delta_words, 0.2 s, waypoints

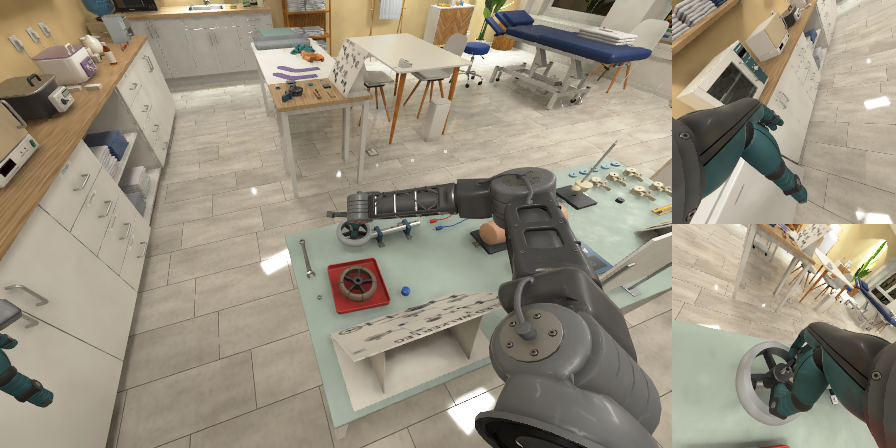R 66 678 611, 0 100 -1, 16 1 99, 28, tips 16 17 107, 16 77 108, 6 43 74, -10 40 65. L -409 376 91, 0 100 0, 86 0 -51, 96, tips 15 12 123, 21 -106 124, 4 -106 125, -13 -107 122. Head -60 47. Camera 767, 0 73 68, 100 0 0

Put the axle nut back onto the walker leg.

R up 7 open 1t500501501i500500500m500500501r500500500 L right 0 tipaway 0 E501500
